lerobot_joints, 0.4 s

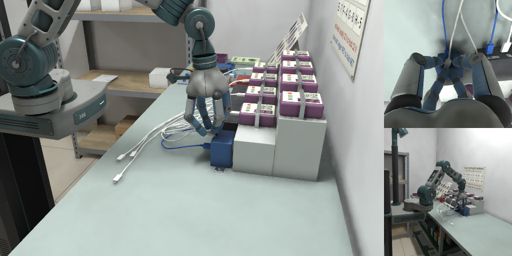R joints 60 -78 29 97 5 47 -25, 572 -26 898, 14 -2 -99, 76 64 10, 20, tips 0 -28 157, 28 0 157, 0 11 158, -7 0 156. Torso joints 572. Base. Camera 743 -795 1276, -26 86 -44, 96 28 -1
{"j1.pos": 60.0, "j2.pos": -78.2, "j3.pos": 28.8, "j4.pos": 97.1, "j5.pos": 4.9, "j6.pos": 46.6, "j7.pos": -25.2, "grip.pos": 13, "thumb_x.pos": 0.0, "thumb_y.pos": -28.1, "thumb_z.pos": 157.2, "index_x.pos": 27.9, "index_y.pos": 0.0, "index_z.pos": 157.2, "middle_x.pos": 0.0, "middle_y.pos": 11.3, "middle_z.pos": 157.7, "ring_x.pos": -7.2, "ring_y.pos": 0.0, "ring_z.pos": 156.5, "t1.pos": 571.8, "forward.pos": 0.0, "left.pos": 0.0, "turn_left.pos": 0.0}

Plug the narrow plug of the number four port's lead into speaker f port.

{"j1.pos": 60.0, "j2.pos": -78.2, "j3.pos": 28.9, "j4.pos": 97.5, "j5.pos": 5.3, "j6.pos": 46.3, "j7.pos": -22.9, "grip.pos": 3, "thumb_x.pos": 0.0, "thumb_y.pos": -27.5, "thumb_z.pos": 157.2, "index_x.pos": 27.8, "index_y.pos": 0.0, "index_z.pos": 157.3, "middle_x.pos": 0.0, "middle_y.pos": -1.4, "middle_z.pos": 150.9, "ring_x.pos": 2.9, "ring_y.pos": 0.0, "ring_z.pos": 150.9, "t1.pos": 571.7, "forward.pos": 0.0, "left.pos": 0.0, "turn_left.pos": 0.0}
